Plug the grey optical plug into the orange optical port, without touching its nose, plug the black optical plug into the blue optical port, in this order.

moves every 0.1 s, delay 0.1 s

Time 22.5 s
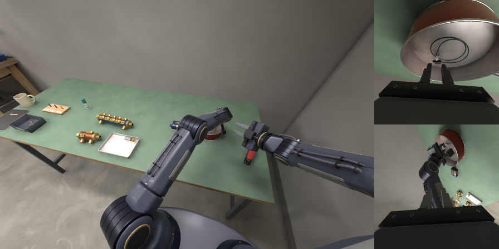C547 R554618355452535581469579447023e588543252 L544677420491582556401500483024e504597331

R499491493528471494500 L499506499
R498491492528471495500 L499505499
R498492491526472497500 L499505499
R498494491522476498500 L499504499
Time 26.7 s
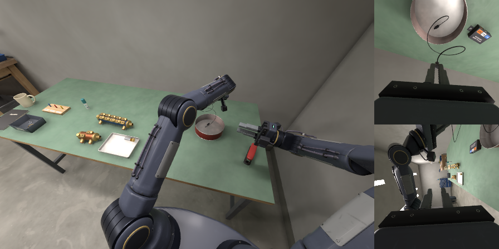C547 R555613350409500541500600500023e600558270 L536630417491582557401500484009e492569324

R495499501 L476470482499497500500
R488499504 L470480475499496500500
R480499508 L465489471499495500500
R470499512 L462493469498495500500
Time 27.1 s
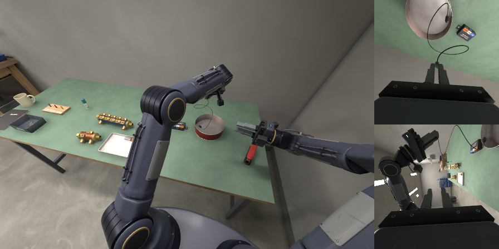C547 R551613351409500541500600500023e600558271 L525616409488582556402500479009e484558317

R464499515 L462494468498495500500
R460500517 L462495468498494500500
R460500517 L463495467498494500500
R459499518 L463495468498494500500
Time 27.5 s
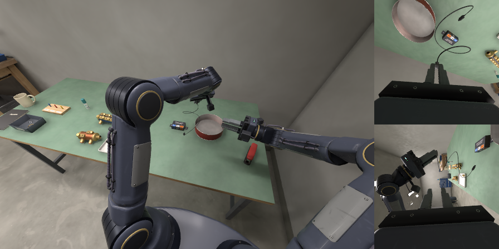C547 R536613358409500541500600500023e596558276 L509614396485583553404500472009e472546307

R459499518 L465496470499495500500
R460499517 L474497477499496500500
R461499516 L482497484
R465500515 L490498492499499500500
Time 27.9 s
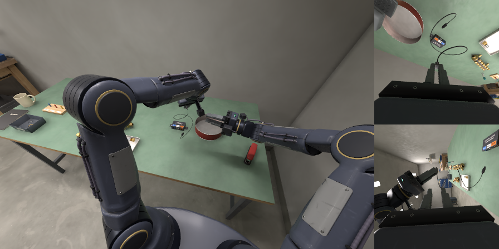C547 R519613366409500541500600500023e590561284 L497612385482584551406500466009e461540297

R470500513 L496499496
R472499512 L499499498
R472498511
R477499509
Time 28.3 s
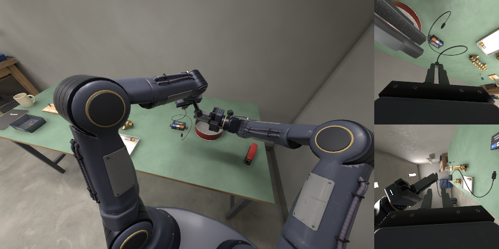C547 R506613372409500541500600500023e584563290 L495612383482585550406500465009e459539295

R484500506
R492499503
hold
hold
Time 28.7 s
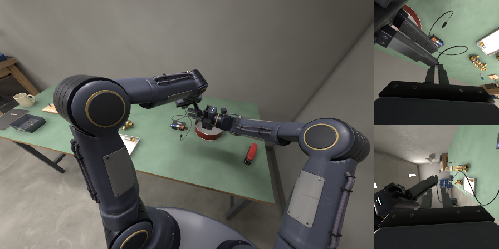C547 R500613375409500541500600500023e580565294 L495612383482585550406500465009e459539295

hold
hold
hold
R501499498
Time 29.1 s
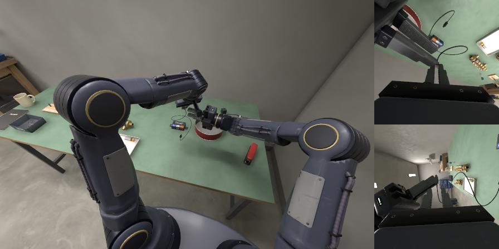C547 R500613375409500541500600500023e580565294 L495612383482585550406500465009e459539295

hold
hold
hold
hold
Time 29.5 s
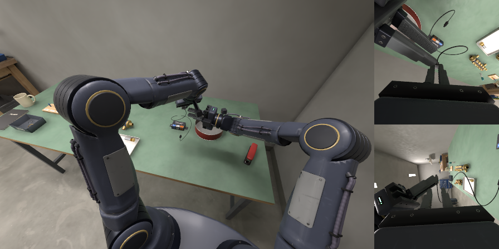C547 R500613374409500541500600500023e580565294 L495612383482585550406500465009e459539295

hold
hold
hold
hold
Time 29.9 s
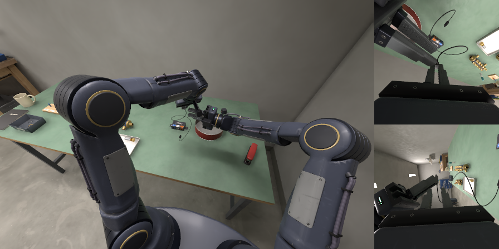C547 R500613374409500541500600500023e580565294 L495612383482585550406500465009e459539295

hold
hold
R497500501501500500495
R494501502501500499500
R492501503
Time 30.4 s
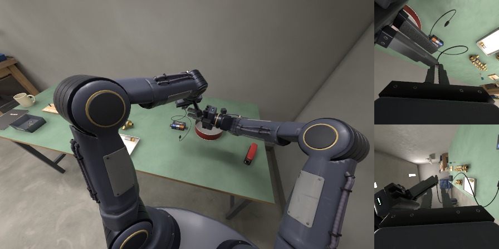C547 R500613375409500541500600500023e580565294 L495612383482585550406500465009e459539295

R492500503501500499500
R494500502501500499495
R496499501
R497499501500500500496
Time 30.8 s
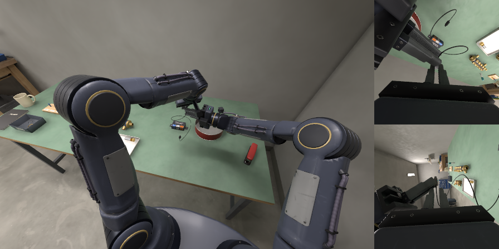C547 R497613376409501541502600502013e578566295 L495612383482585550406500465009e459539295

R497499500
R498499500
hold
hold
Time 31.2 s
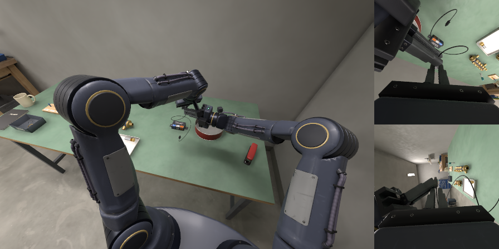C547 R496613377409501541502600501007e578566296 L495612383482585550406500465009e459539295

R500499498500500500497
hold
hold
hold
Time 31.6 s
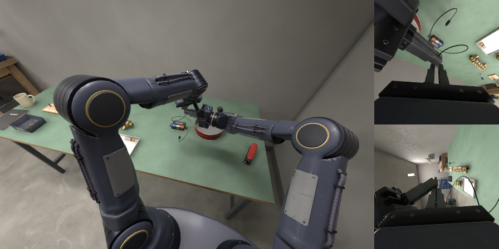C547 R496613377409501541502600501002e578566296 L495612383481585550406500465009e459539295

R499499499500500500497
hold
L500499499500500500519
hold
hold
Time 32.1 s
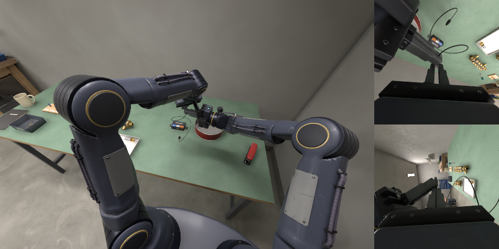C547 R496613377409501541502600501001e578566296 L495612383481585550406500465009e459539295

hold
hold
hold
R501499499499500501500 L500500499499500498500
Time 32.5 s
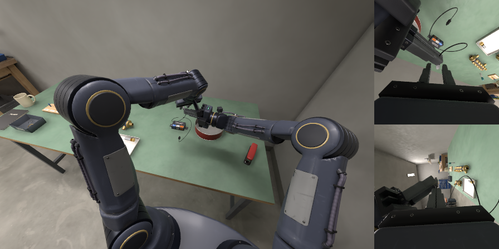C547 R496613377409501541502600501001e577566296 L495612383481585550406500465028e459539295

R501498499494500503500 L499500500495499495500
R500497499487500506500 L498501501490498490500
R500496500480500509500 L498502501485497485500
R500495500475500511500 L498502501481495483500
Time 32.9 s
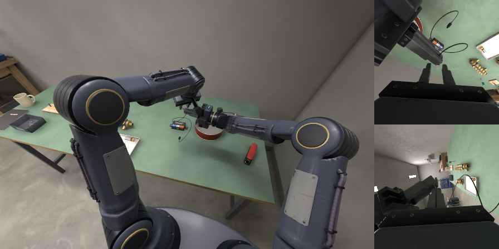C547 R496613377409501541497600492001e577566296 L495613384487589543407504464028e457540297

R501494500472500513500 L499501500479494482500
R501495501472501513500 L500501500480492483500
R501496501473501512500 L499501499481490484500
R501495501472500512500 L499500498480488485500
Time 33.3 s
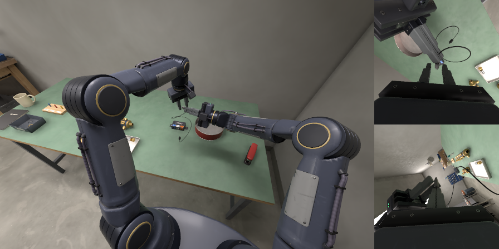C547 R496611378409501541481587455001e577565295 L494613384509598516413515453028e455544305

R502495502473500512500 L500500497481487487500
R502496503473500513500 L501500496482485488500
R502497503473501513500 L501499496483483489500
R502497502472501512500 L501498497485482490500
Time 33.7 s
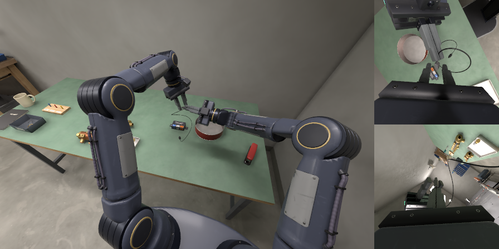C547 R497609379409502541469562428001e577565295 L494614384526596494425516435028e453550314

R502496502472500512500 L501498497486481492500
R502497503474500512500 L501497497487481494500
R501499502480500510500 L502497497490485497500
R501499501486500507500 L502497497494490498500
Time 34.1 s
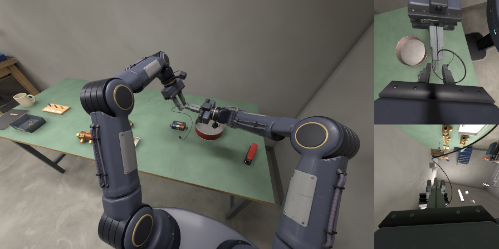C547 R498608381409502541460517410001e576565295 L494613383543589482451506413028e451553317

R501499500493500503500 L502498498497495499500
R501499499498500501500
hold
hold
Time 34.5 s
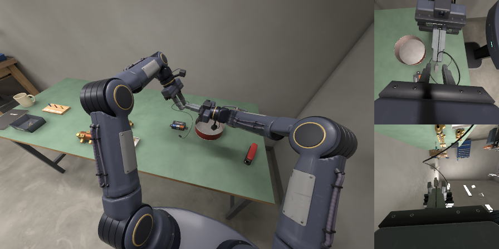C547 R498608381409502541459502409001e576565296 L495613383546587481459502409028e451553317

hold
hold
L501499498
hold
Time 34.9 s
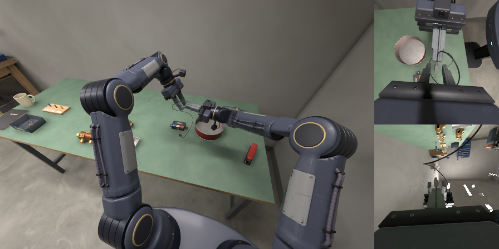C547 R498608381409501541459502409001e576565296 L495613383546587481459502409028e451553317

L501499498
hold
hold
hold
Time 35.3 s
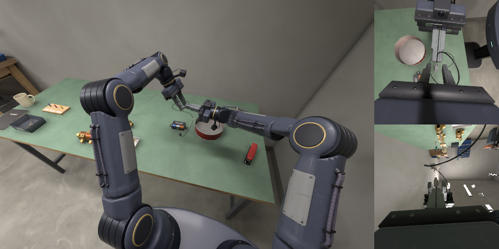C547 R498608381409501541459502409001e576565296 L495613382546587481459502409028e451553317

hold
hold
hold
hold
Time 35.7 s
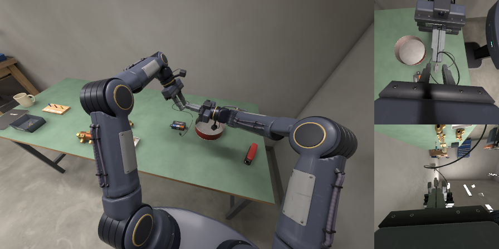C547 R498608381409501541459502409001e576565296 L495613382546587481459502409028e451553317

hold
hold
hold
hold
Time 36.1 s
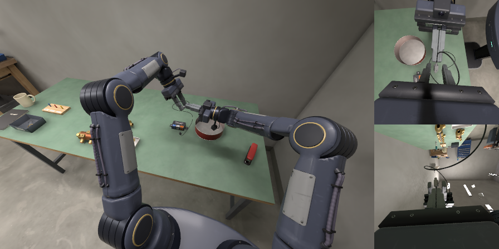C547 R498608381409501541459502409001e576565296 L495613383546587481459502409028e451553317

hold
hold
hold
hold
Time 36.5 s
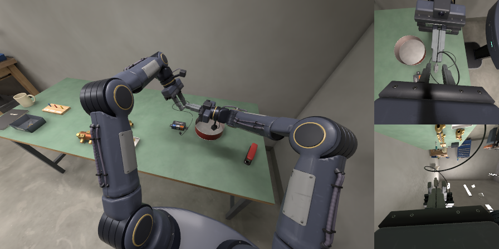C547 R498608381409501541459502409001e576565296 L495613382546587481459502409028e451553317

hold
hold
hold
hold
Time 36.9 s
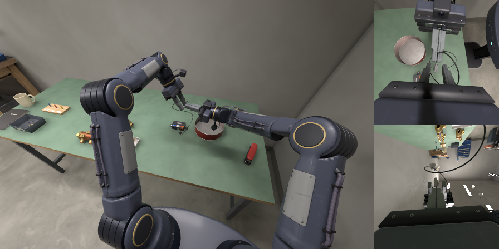C547 R498608381409501541459502409001e576565296 L495613382546587481459502409028e451553317

hold
hold
hold
hold
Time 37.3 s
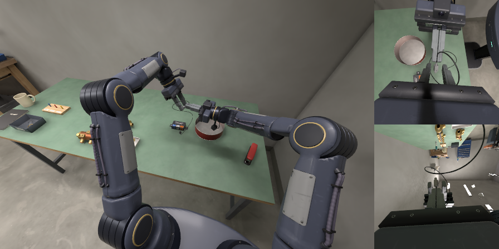C547 R498608381409501541459502409001e576565296 L495613383546587481459502409028e451553317

hold
hold
hold
hold
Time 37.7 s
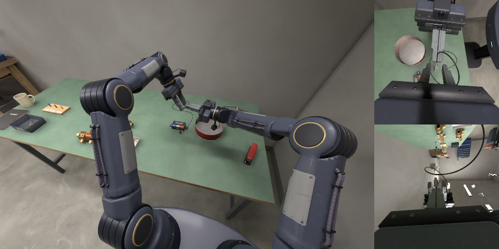C547 R498608381409501541459502409001e576565296 L495613382546587481459502409028e451553317

hold
hold
hold
hold
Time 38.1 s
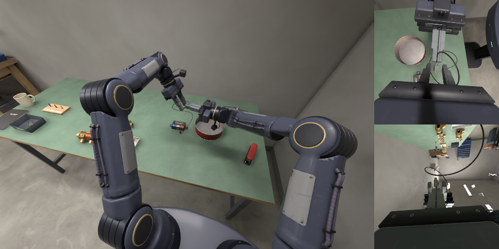C547 R498608381409501541459502409001e576565296 L495613382546587481459502409028e451553317

hold
hold
hold
hold
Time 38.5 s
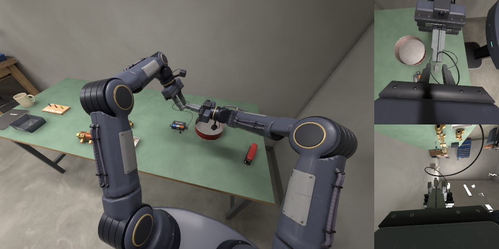C547 R498608381409501541459502409001e576565296 L495613382546587481459502409028e451553317

hold
hold
hold
hold
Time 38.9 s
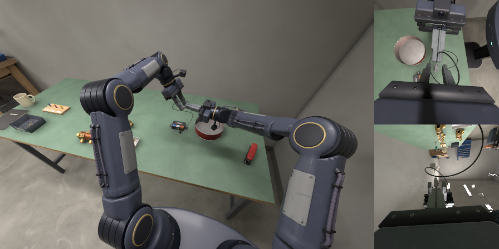C547 R498608381409501541459502409001e576565296 L495613383546587481459502409028e451553317

hold
hold
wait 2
L501500499508493499490
L502500499515486498500
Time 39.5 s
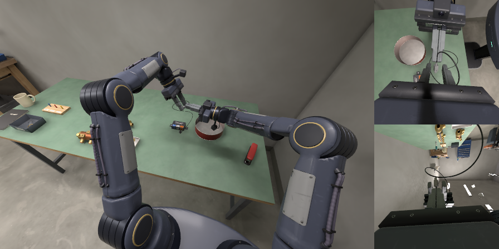C547 R498608381409501541459502409001e576565296 L495613383546587481459502409028e451553317

L501499498517483497500
L501499499514486497500
L501499500509491499500
L501499500504497500482
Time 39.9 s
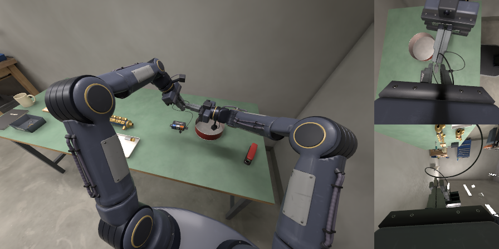C547 R498608381409501541459502409001e576565296 L496613383550586509479523405018e446544304

hold
hold
L500499498
hold
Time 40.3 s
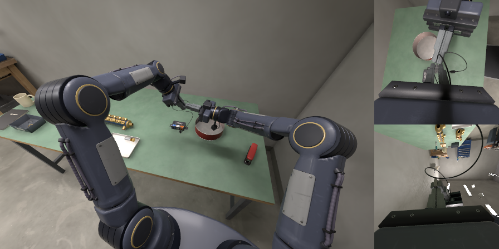C547 R498609382409502541459502409001e576566296 L496613383550585514482526405009e445544302

hold
hold
R500499498500500500521
hold
